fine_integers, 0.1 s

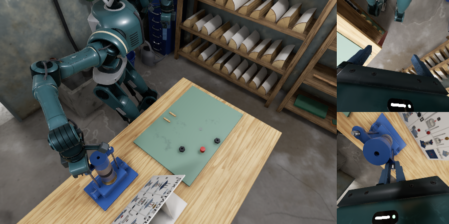R 142 -741 251, 0 0 -100, 52 -86 0, 14. L 271 98 273, 0 0 -100, 0 100 0, 110. Base. Camera 443 -971 937, -8 60 -79, 99 16 2
14198,-74083,25102,-30242,-8398,47,1443,27132,9768,27268,0,-31410,3,11000,0,0,0

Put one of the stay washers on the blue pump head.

14101,-74112,25103,-30325,-8421,31,2943,27130,9761,27268,0,-31407,0,11000,11,8,2
